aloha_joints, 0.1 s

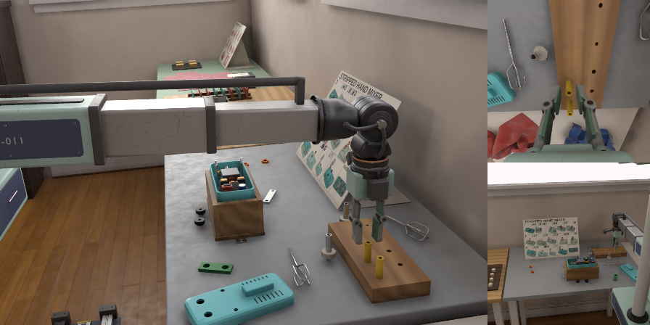R joints 1 87 156 153 0 -87 -92, 818 -14 90, 0 0 -100, 100 1 0, 27. Torso joints 686. Base. Camera 493 -791 562, 12 93 -36, 99 -14 -5
[0.019, 1.521, 0.156, 0.153, 0.002, -1.521, -1.599, 0.28, 0.686, 0.000, 0.000, 0.000]

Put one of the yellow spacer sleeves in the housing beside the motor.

[0.019, 1.509, 0.157, 0.153, 0.002, -1.509, -1.599, 0.28, 0.686, 0.000, 0.000, 0.000]
